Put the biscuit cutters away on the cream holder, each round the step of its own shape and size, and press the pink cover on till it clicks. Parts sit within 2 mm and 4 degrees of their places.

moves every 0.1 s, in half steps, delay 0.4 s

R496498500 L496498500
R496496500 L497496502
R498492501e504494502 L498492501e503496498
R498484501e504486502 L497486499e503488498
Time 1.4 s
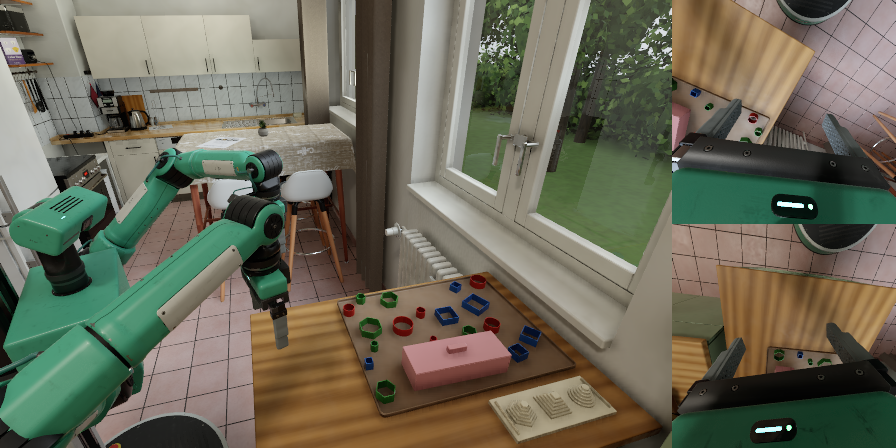C527 R467614373501600500449500586110e414585300 L454618457500600500448501586110e376579505

R496478500e503478501 L496478500e503482498
R496472500e503474501 L496472500e503476498
R496466500e503468501 L497466502e503470498
R498462501e504462502 L497462502e503466498
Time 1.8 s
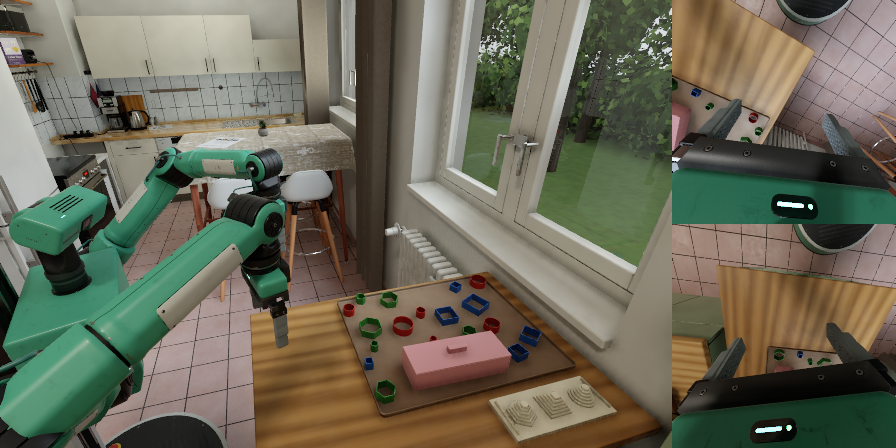C527 R467613373500600500449500586110e414584300 L454617457500600500448500586110e376578505

R498456501e502458503 L496456500e503464498
R497448502e500456504 L497450499e504462495
R496450500e502458503 L497452499e504462495
R496454500e502458503 L496454500e503462498
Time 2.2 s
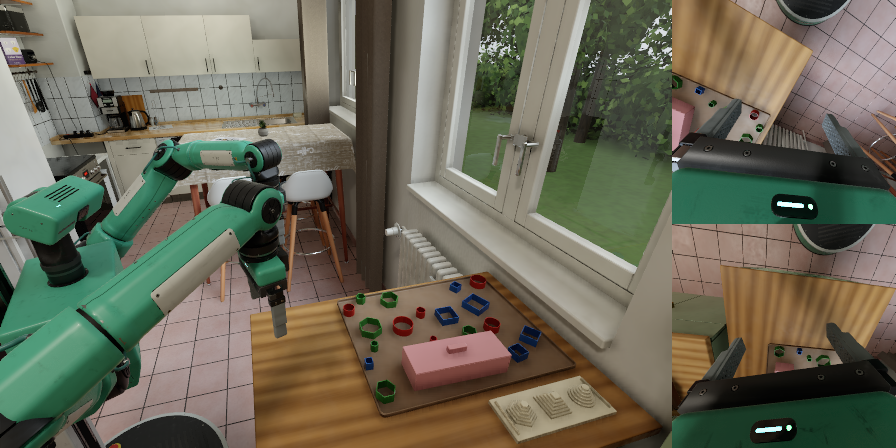C527 R466606373500600500449500586110e414578300 L454610457500600500448500586110e376572505

R496458500e503460501 L497458502e503462498
R497458502e503460501 L497458502e503462498
R498458501e504458502 L498458501e503462498
R497456499e503458501 L497458499e503462498
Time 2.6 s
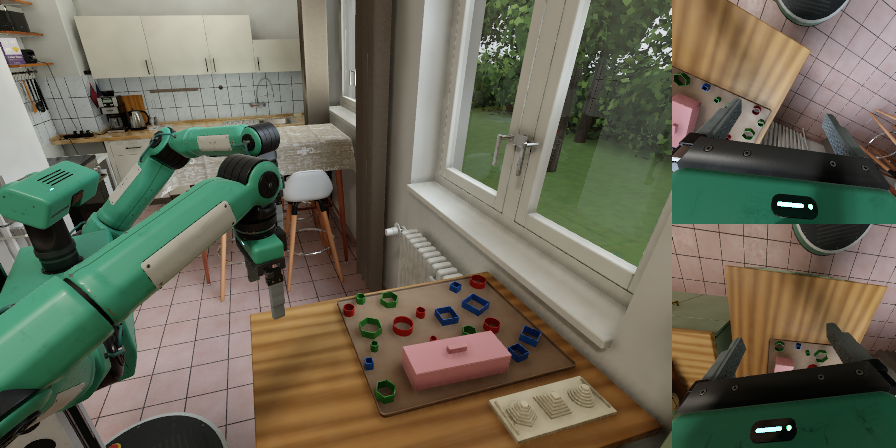C527 R467596373500600500449500586110e414569301 L454600456500600500448500586110e376563504

R496456500e503460501 L496458500e503462498
R496458500e503460501 L496458500e503462498
R497458502e504458502 L497458502e503462498
R497456502e502458503 L497456502e503462498
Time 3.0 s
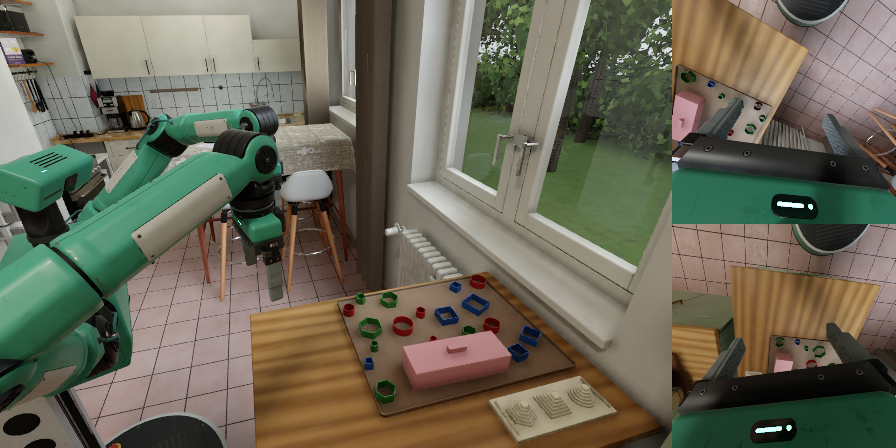C527 R467587373500600500449500586110e414560301 L454591457500600500448500586110e376554504

R497456502e502458503 L497456502e503462498
R496460500e503462501 L496460500e503464498
R496460500e503462501 L497462499e503464498
R497460499e503462501 L497462499e504464500
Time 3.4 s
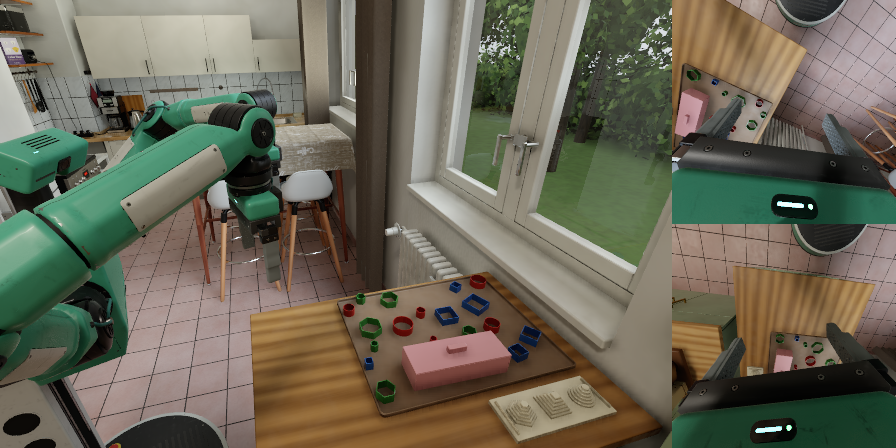C527 R467577373500600500449500586110e414551301 L454581457500600500448500586110e376545504

R497456499e504458502 L496456500e503462498
R497456502e504458502 L497456502e503462498
R495458503e504460502 L497458502e503462498
R496456500e502458503 L497456502e503462498
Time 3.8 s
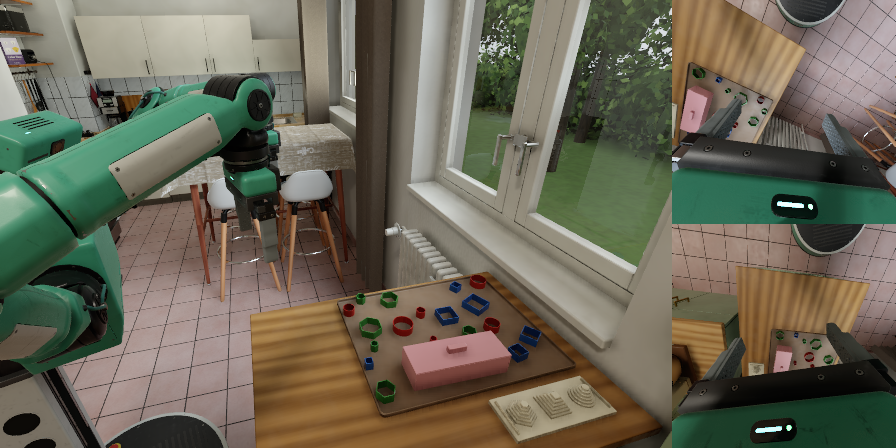C527 R467569373500600500449500586110e414542301 L454573456500600500448500586110e375536504

R496456500e501458502 L496456500e503462498
R496460500e503460501 L496460500e503462498
R496458500e504460502 L496458500e503462498
R497458502e504460502 L496458500e503464498
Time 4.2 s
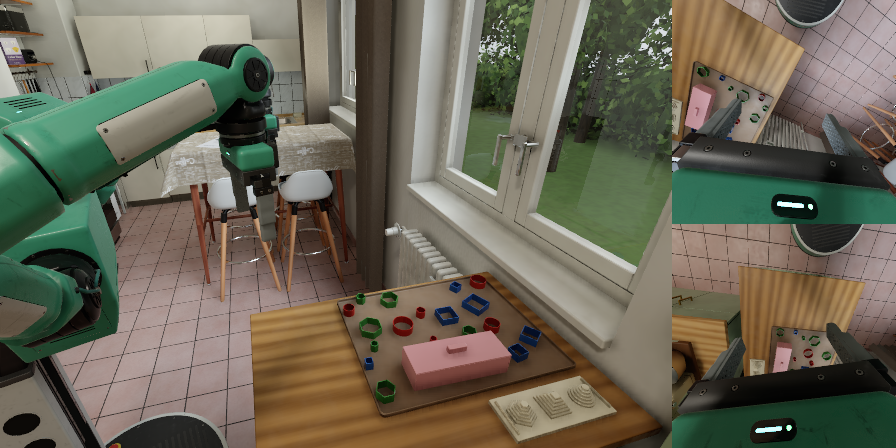C527 R467559373500600500449500586110e414533301 L454563457500600500448500586110e376527504

R497460502e504460502 L496460500e504464500
R496458500e504460502 L497460502e503462498
R496456500e504460502 L497458502e505462497
R496456500e502458503 L496456500e505462497
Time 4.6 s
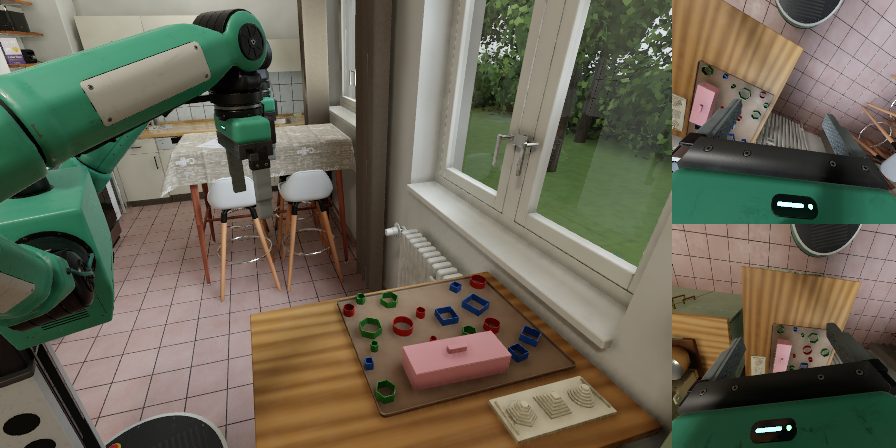C527 R467550373500600500449500586110e414523300 L454554456500600500448500586110e375517504

R496458500e502458503 L496458500e505464497
R497458502e504460502 L496458500e505464497
R497458502e504460502 L496460500e503462498
R496458500e504460502 L497460502e503462498
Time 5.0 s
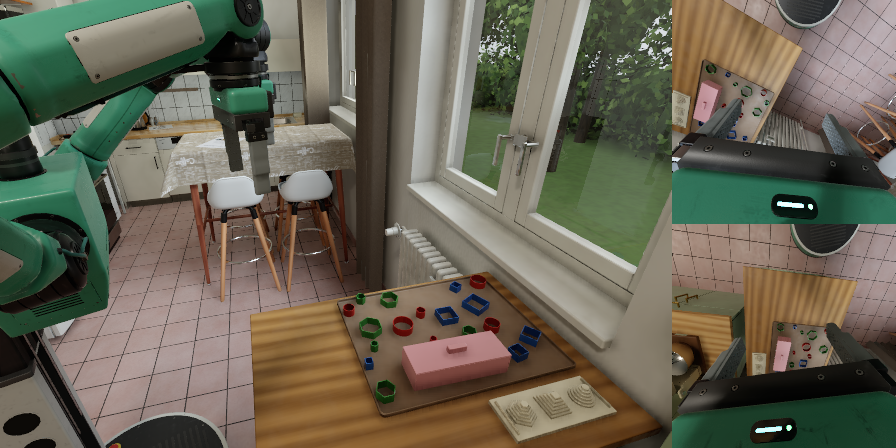C527 R467541373500600500449500586110e414514301 L454545457500600500448500586110e375508504

R496458500e503460501 L497458502e503462498
R496458500e504460502 L496458500e505462497
R496458500e504460502 L496458500e505464497
R496458500e504460502 L496458500e505464497
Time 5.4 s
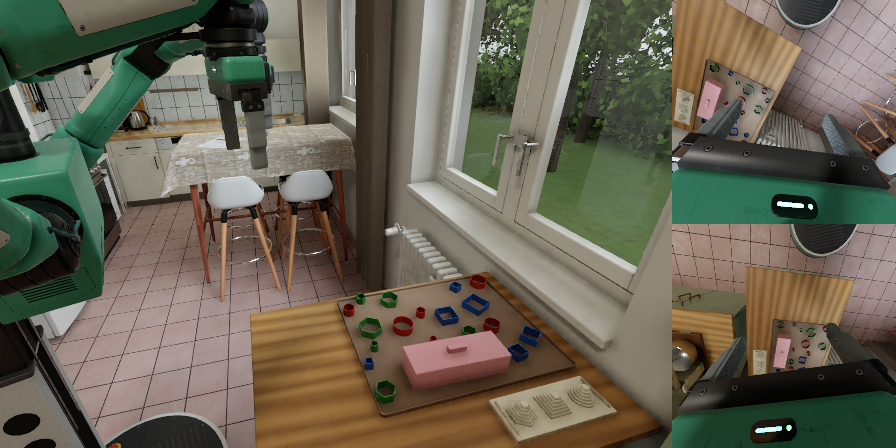C527 R467532373500600500449500586110e414505301 L454537457500600500448500586110e375500504

R497458502e504460502 L496460500e503464498
R497462502e504460502 L496462500e504464500
R496468500e504462500 L497466502e505464501
R496474500e503470498 L497474502e505470501
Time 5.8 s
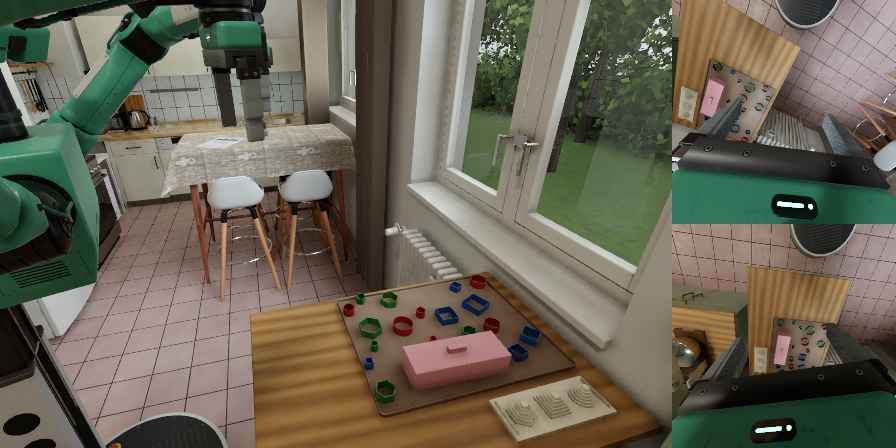C527 R467523373500600500449500586110e414496300 L454527457500600500448500586110e375490504

R496480500e504480502 L494482501e504482500
R496486500e504490502 L494486501e503492498
hold
hold
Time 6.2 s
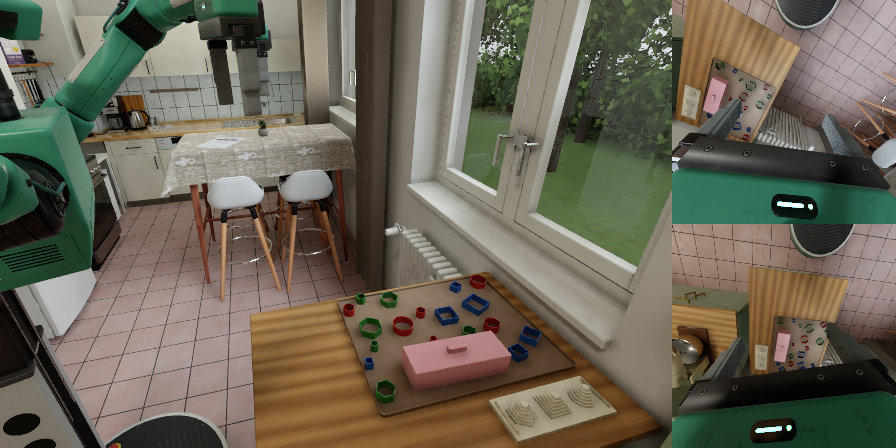C527 R467516373500600500449500586110e414488300 L454520457500600500448500586110e376482505

R497496502
hold
hold
hold
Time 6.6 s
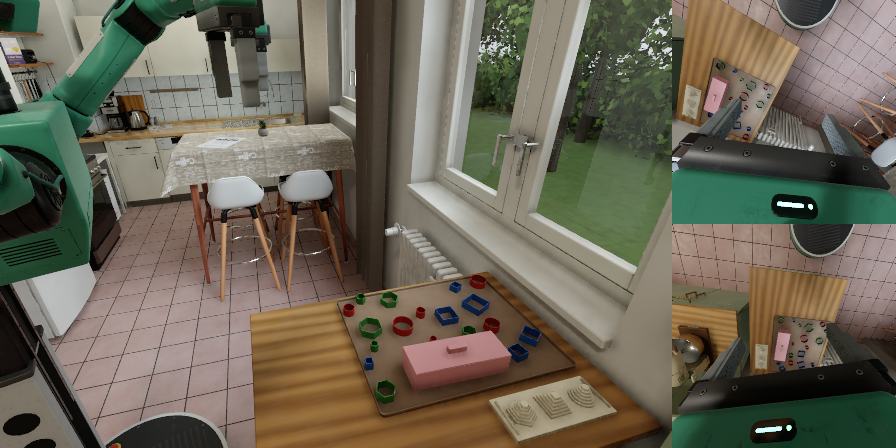C527 R467514373500600500449500586110e414485300 L454518457500600500448500586110e376479505

B500502498
B500504495
B500508491
B499511487
B499515483
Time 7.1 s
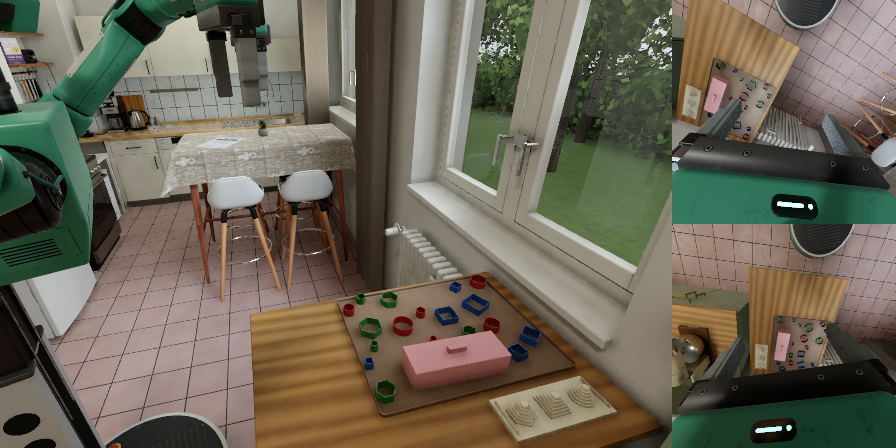C527 R467514373500600500449500586110e414485300 L454518457500600500448500586110e376479505

B500518479
B500522474
B499525471
B499528467
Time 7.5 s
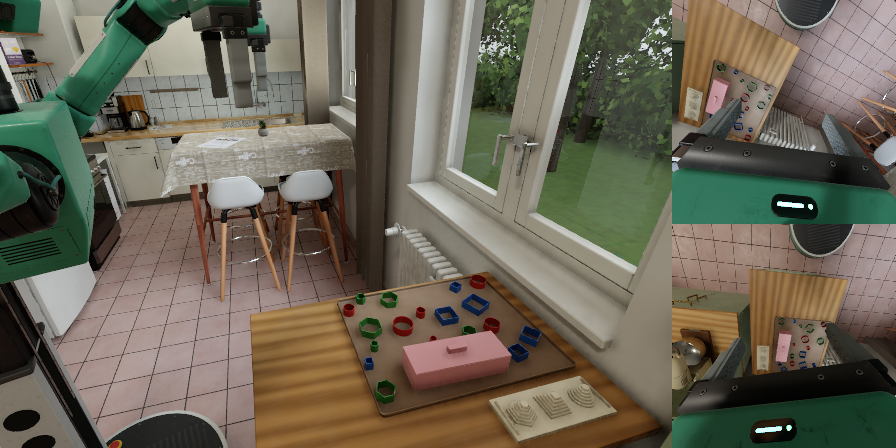C527 R464514372500600500451500587110e409485301 L454518456500600500451500587110e376479507

B499531464
B500534460
B500537457
B500541453
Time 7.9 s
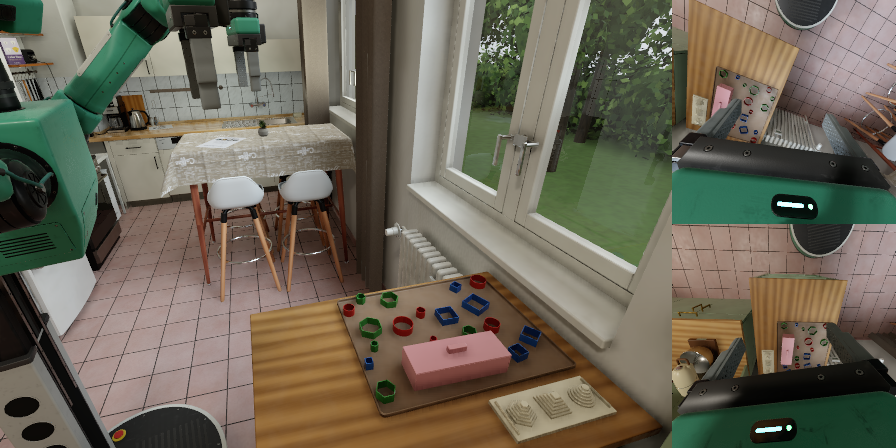C527 R455514369500600500458500591110e395485303 L452518454500600500457500590110e378479511

B499543450
B500546447
B500549443
B500551440
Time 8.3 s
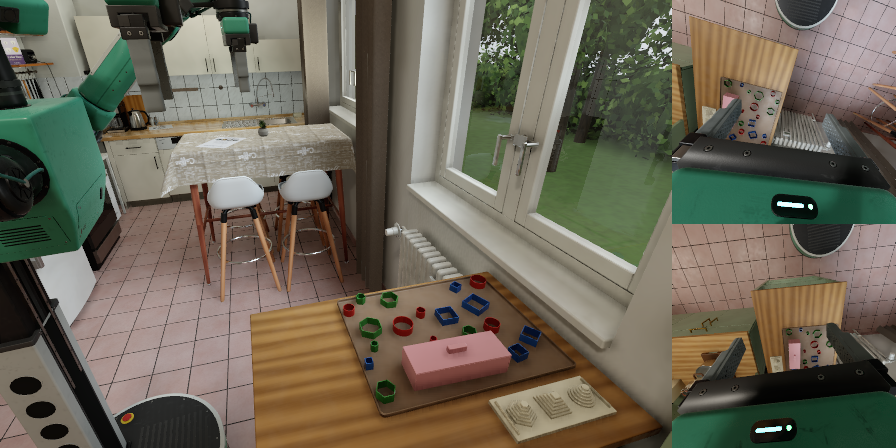C527 R441514367500600500469500595110e374485308 L448518451500600500469500595110e383479517

B500553438
B501555435
B501558433
B501561429
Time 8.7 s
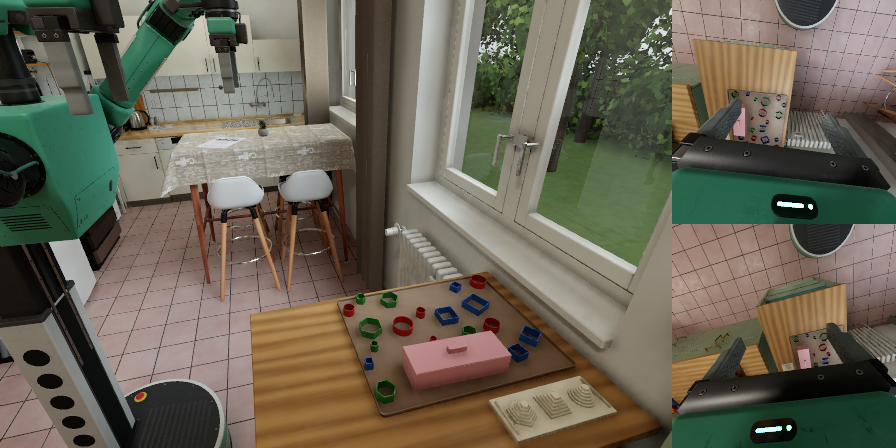C527 R423514367501600500486500599110e346485320 L443518449500600500485500599110e389479524

B501562427
B501563426
B501566424
B501567422
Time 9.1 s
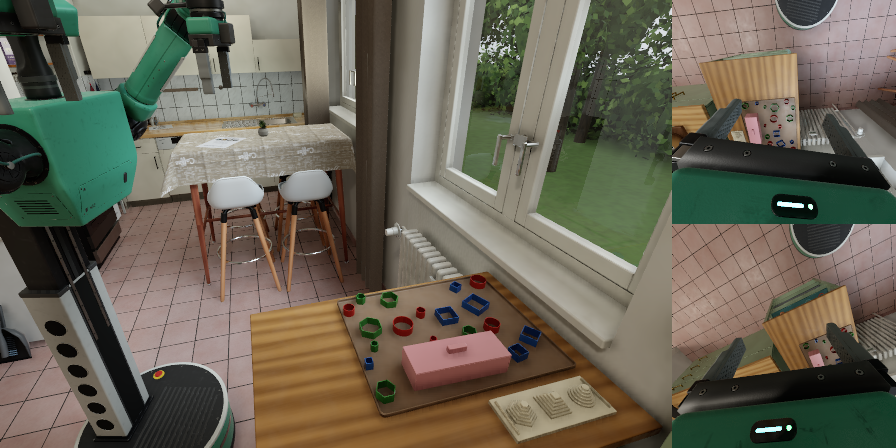C527 R400514370501600500506500600110e316485340 L437518447500600500505500600110e399479531

B501568421
B501570419
B502570418
B502572416
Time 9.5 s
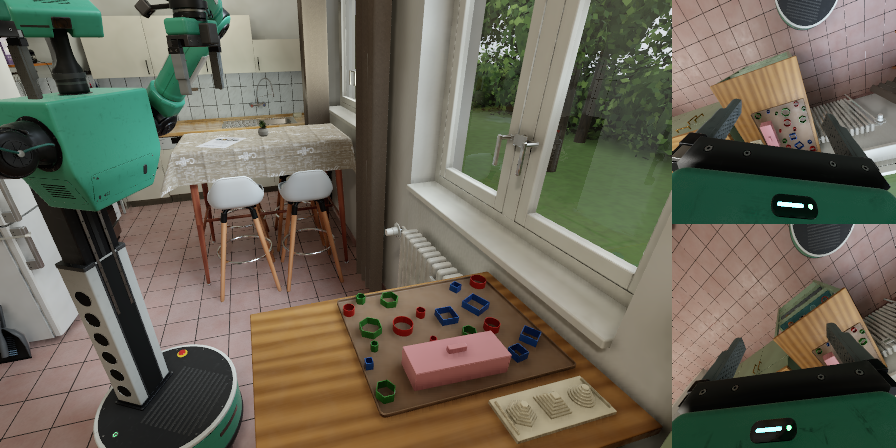C527 R375514380501600500528500596110e287485370 L429518446500600500528500596110e411479537

B502571417
B502572416
B502573415
B502573415
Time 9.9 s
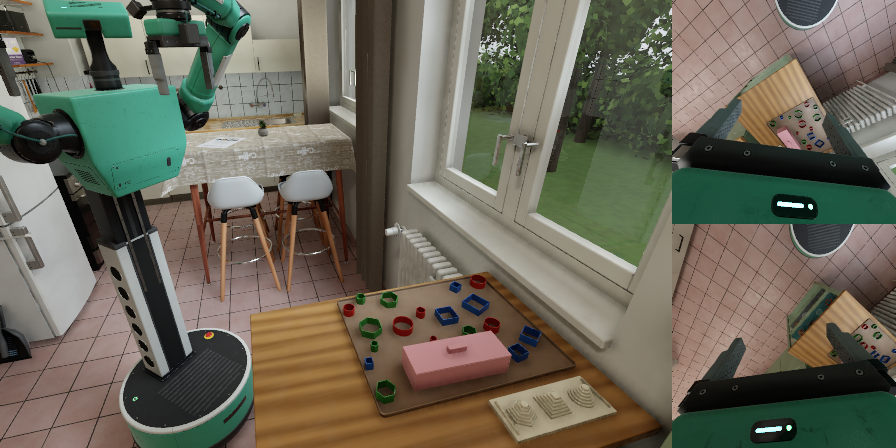C527 R352514397501600500552500586110e264485409 L420518447500600500551500586110e426479540

B502573414
B502573415
B502573416
B502573414
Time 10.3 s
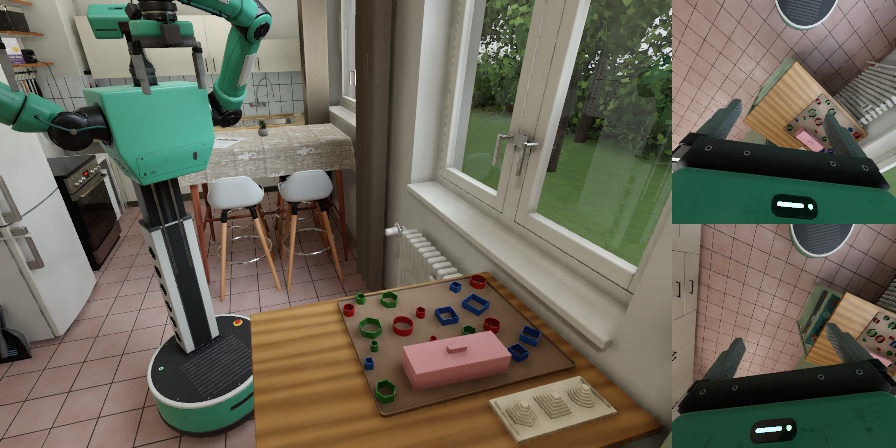C527 R333514420501600500572500569110e251485454 L412518451500600500572500570110e441479538

B502571417
B502571418
B502571417
B502569419
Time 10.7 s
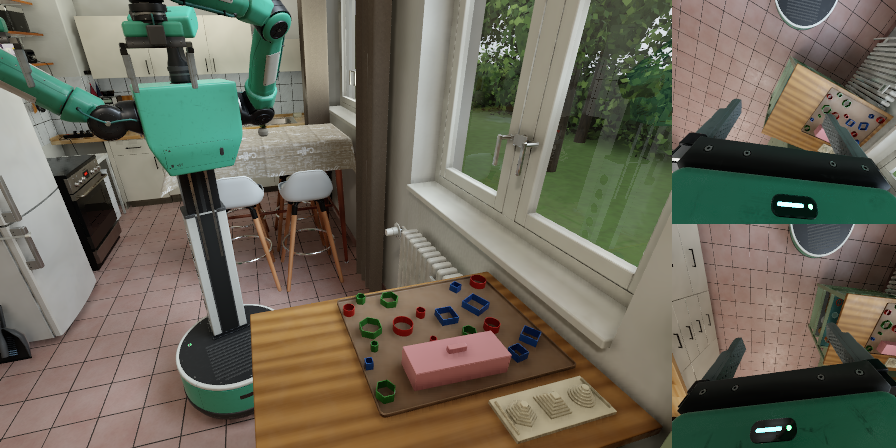C527 R320514448500600500588500548110e250485503 L405518457500600500588500548110e457479533

B501568421
B501567421
B501566423
B501564426
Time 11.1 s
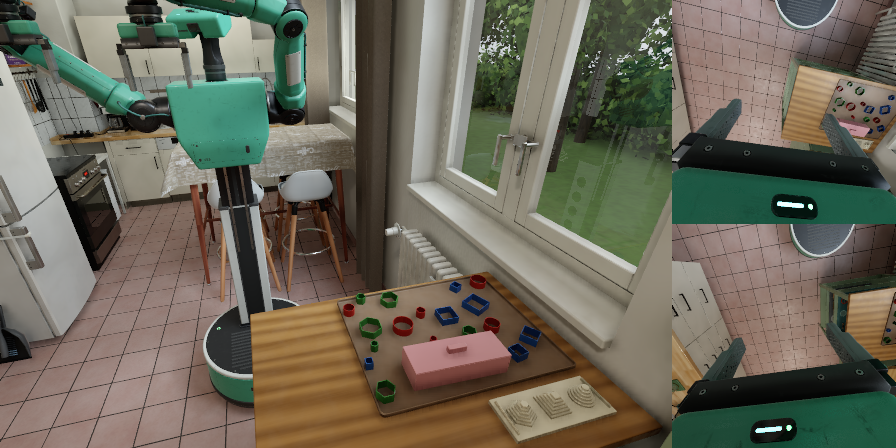C527 R316514477500600499597500524110e262485548 L400518464500600500597500524110e469479524

B501561429
B501560430
L500500500 B501558432
B501555435
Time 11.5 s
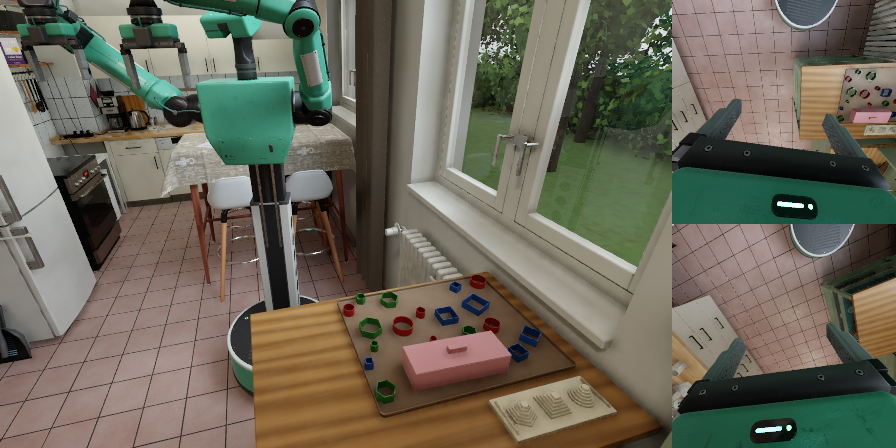C527 R318514505500600499600500499110e284485587 L396518472500600500600500500110e479479514

B500554437
B500551441
B500548444
B500545447
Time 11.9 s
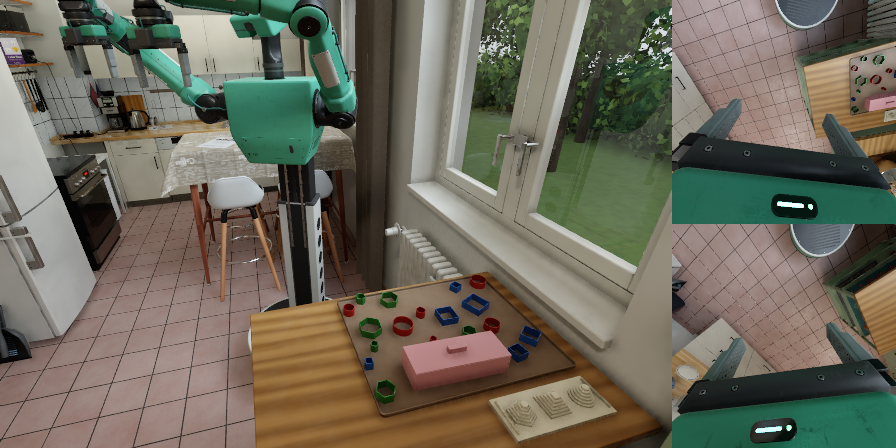C527 R326514528500600499597500478110e310485616 L396518479500600500598500478110e484479502

B500542451
B500540454
B500538456
B500534460
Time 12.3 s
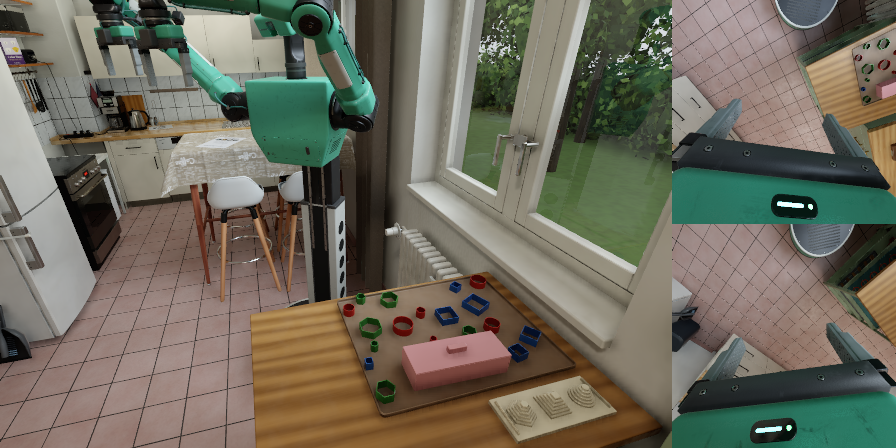C527 R337514547500600499592500460110e338485636 L396518486500600500592500460110e488479492

B499531464
R504498502 B499528468
B499525471
B500521475
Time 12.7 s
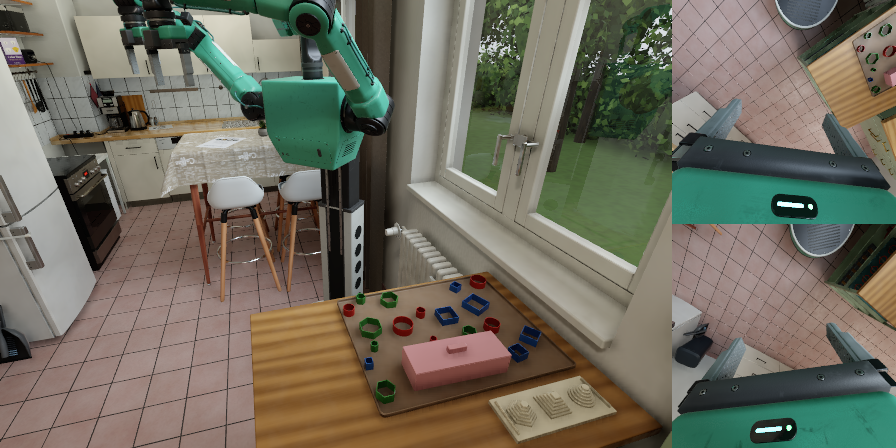C527 R347514559500600500585500447110e361485648 L397518490500600500585500447110e489479483

B500517479
B499515483
B499512487
B500508491
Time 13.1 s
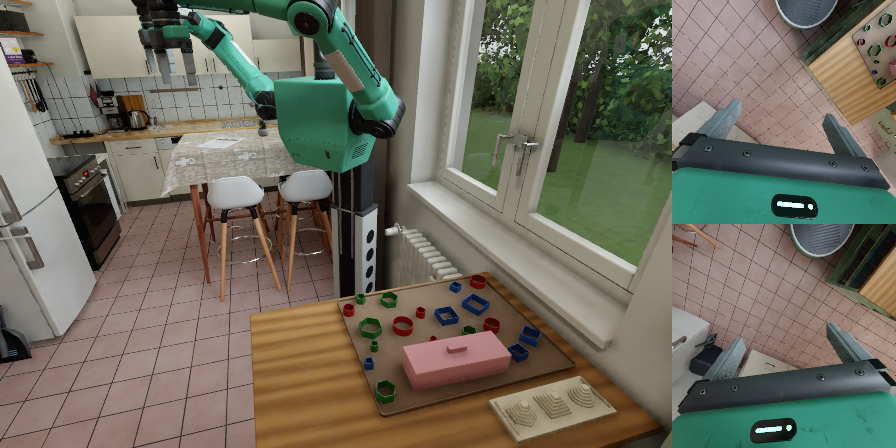C527 R356514567500600500579500438110e379485654 L398518494500600500579500439110e489479477

B500504495
hold
hold
hold
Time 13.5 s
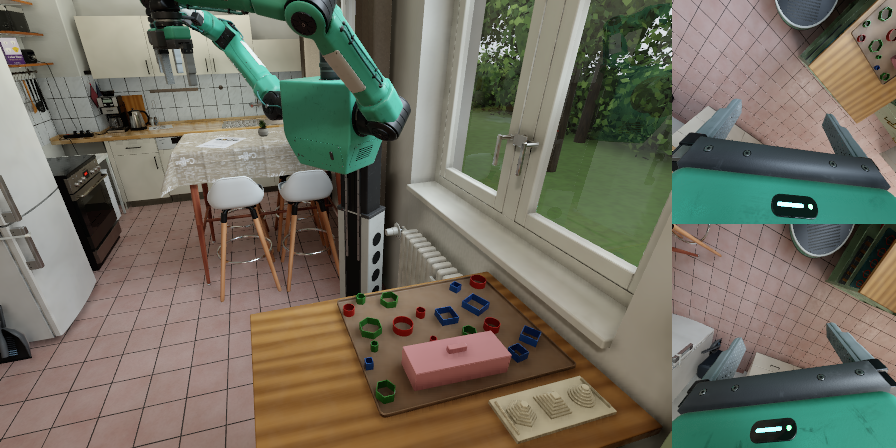C527 R361514571500600500575500434110e389485656 L399518495500600500576500435110e488479474

hold
hold
hold
L504500500
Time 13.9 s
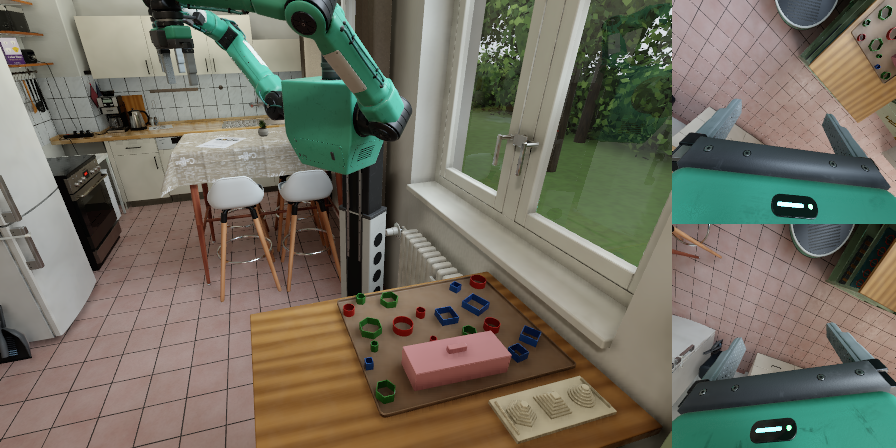C527 R362514572500600500575500433110e390485657 L399518496500600500575500434110e488479473

L502502499501498502500
L501506497503496501500
L502512492505492501500e494518483
L502516487508488502500e497524472
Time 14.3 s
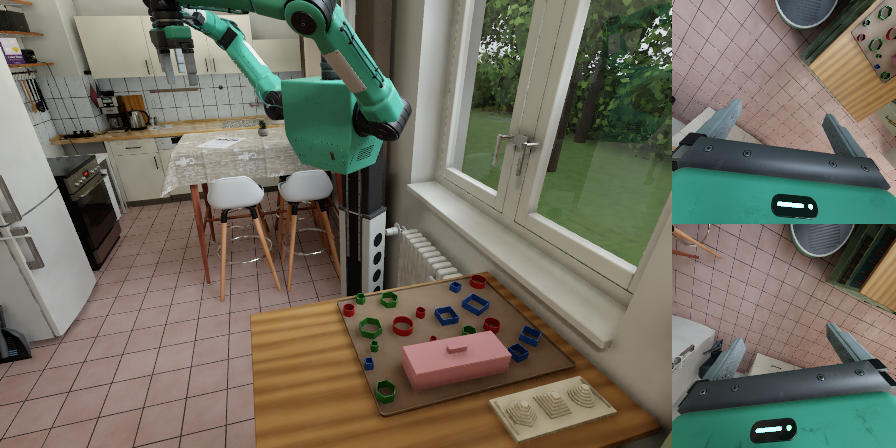C527 R362514572500600500575500434110e390485657 L399518495500600500575500434110e489479473

L504520484509486504500e497528467
L504526484511484503500e499532463
L503530482514482503500e499538459
L500534481515478505500e503544454
